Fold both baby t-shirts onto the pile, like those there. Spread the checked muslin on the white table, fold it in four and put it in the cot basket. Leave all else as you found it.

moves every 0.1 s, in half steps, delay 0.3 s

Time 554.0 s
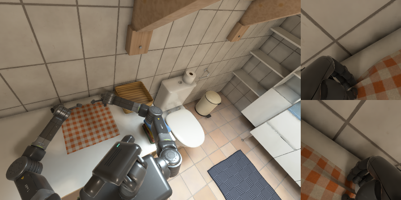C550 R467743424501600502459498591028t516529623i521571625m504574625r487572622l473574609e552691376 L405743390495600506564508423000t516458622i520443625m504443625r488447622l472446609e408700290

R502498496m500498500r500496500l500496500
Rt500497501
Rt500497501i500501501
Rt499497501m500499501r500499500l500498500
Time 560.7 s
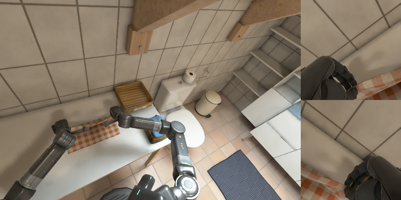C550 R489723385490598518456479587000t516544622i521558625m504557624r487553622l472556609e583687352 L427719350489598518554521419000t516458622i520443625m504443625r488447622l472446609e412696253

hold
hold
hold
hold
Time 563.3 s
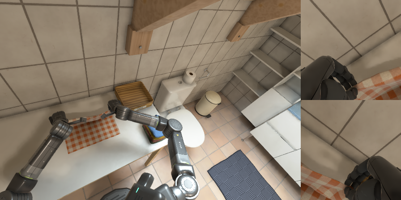C550 R484718395490598518456480588000t516544622i521558625m504557624r487553622l472556609e578684352 L422712360489598517554520418000t516458622i520443625m504443625r488447622l472446609e415691259

R495496511 L494496508
hold
hold
hold
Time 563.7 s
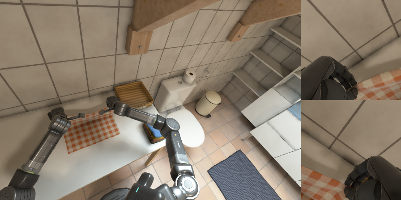C550 R480717400490598518456480588000t516544622i521558625m504557624r487553622l472556609e573683352 L419711365490598517554520418000t516458622i520443625m504443625r488447622l472446609e417689262

hold
hold
hold
hold
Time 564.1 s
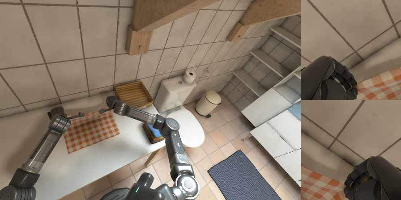C550 R480717400490598518456480588000t516544622i521558625m504557624r487553622l472556609e573683352 L419710365489598518554521419000t516458622i520443625m504443625r488447622l472446609e417689262

R501498498
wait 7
R502502494 L504502495
R504506491 L506508492
R507512488 L508514486
R507512488 L509514484
R508512486e509502499 L509516484
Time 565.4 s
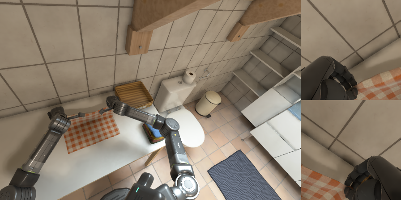C550 R480717400490598518456480588000t516544622i521558625m504557624r487553622l472556609e574684352 L419711365489598518554521418000t516458622i520443625m504443625r488447622l472446609e417690262

R510512487 L508518482
R508514486 L510518480
R509518484 L510520480
R510518482 L513522479e494510484
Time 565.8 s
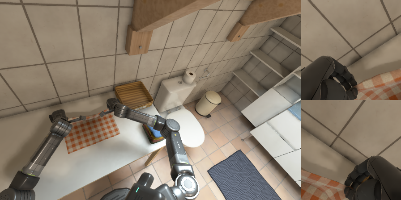C550 R482720398490598518456480588000t516544622i521558625m504557624r487553622l472556609e575685352 L421714362489598518554521419000t516458622i520443625m504443625r488447622l472446609e416692260

R511516483502500501500 L512522477502500501500
R512516481506498502500 L512522477505502504500
R510516480509498504500 L515524476507502505500
R510518480509498504500 L515522476508502506500
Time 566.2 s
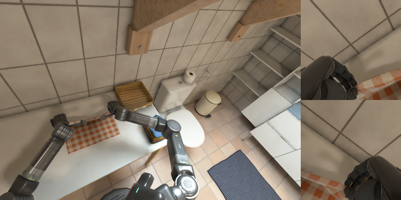C550 R483724395490598518456479588000t516544622i521558625m504557624r487553622l472556609e578687351 L423719359489598518554521419000t516458622i520443625m504443625r488447622l472446609e415694256

R510518480508498506500 L515522476508504506500
R512518481508498506500 L512522477508504506500
R510516480509498504500 L514522478508502506500
R511516483509498504500 L515524476508502506500
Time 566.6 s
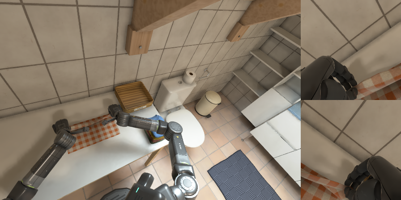C550 R485728392488597523456474586000t516544622i521558625m504557624r487553622l472556609e581690350 L425724354486597522553526419000t516458622i520443625m504443625r488447622l472446609e414698251

R510516482509498504500 L512522477508502506500
R510514482509498504500e516510494 L512520477509502504500
R510512482508498506500e516510494 L511520479508502506500
R509512484508498506500e514512493 L511518479507502505500
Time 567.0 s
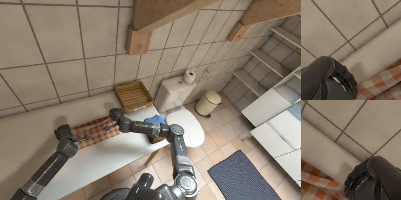C550 R487731388484594529455467583000t516544622i521558625m504557624r487553622l472556609e586694349 L428729350483594528550533420000t516458622i520443625m504443625r488447622l472446609e413703245

R509514484507498503500 L512518481507504505500
R508510486507500503500 L511514483507502503500
R507508488507500503500 L510516482506502502500
R506508490506498502500 L508510486505502504500
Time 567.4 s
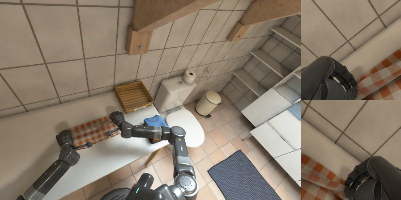C550 R489735385480592534456460580000t516544622i521558625m504557624r487553622l472556609e589696347 L430734346480592534547539421000t516458622i520443625m504443625r488447622l472446609e413706240

R506504492504498502500 L507508488505502504500
L506504492
R502500496
hold
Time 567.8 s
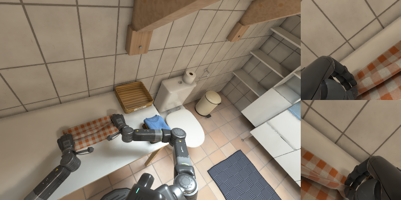C550 R490737383478590539456456578000t516544622i521558625m504557624r487553622l472556609e591699346 L432737343478590538544544422000t516458622i520443625m504443625r488447622l472446609e414709236

hold
R501498498502500501500
hold
hold
hold
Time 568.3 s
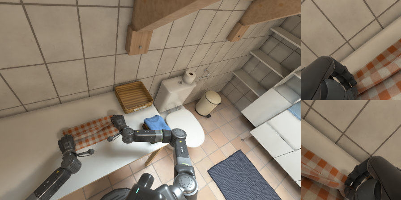C550 R490737382478589539456455578000t516544622i521558625m504557624r487553622l472556609e592699345 L432737342478589539544545422000t516458622i520443625m504443625r488447622l472446609e414709234

hold
R504500495 L502502494
R506504492 L504504491e497498497
R507506488 L507506488e498498495
R508506486 L508506486
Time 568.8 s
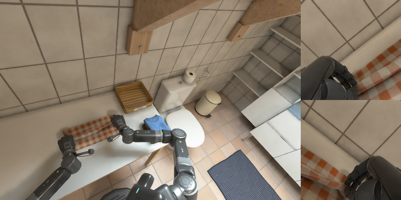C550 R490737382478589540456454577000t516544622i521558625m504557624r487553622l472556609e592700345 L432737342478589539544545422000t516458622i520443625m504443625r488447622l472446609e414709234

R509506484 L511508485
R509510484 L509508484
R507508488 L507506488
R506506490 L506506490
